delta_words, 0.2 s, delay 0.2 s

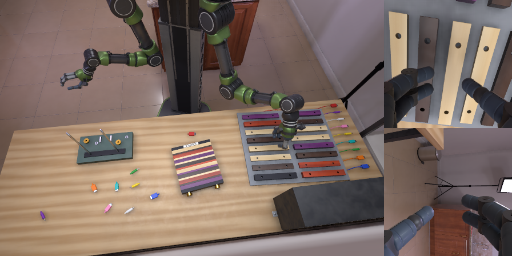R -718 956 789, -88 26 -40, -24 -97 -11, 34, tips 0 -26 146, 12 25 146, -12 25 146. L 431 976 450, 0 100 0, 11 0 -99, 34, tips 0 26 145, 12 -25 146, -12 -25 146. Base. Camera 1923, 0 88 47, 100 0 0

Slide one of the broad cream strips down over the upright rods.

R up 1 away 1 tipaway 0 close 1t500500499i500499500m500499500 L away 1 tipaway 0 open 1t500500500i500501500m500501500 B527465474
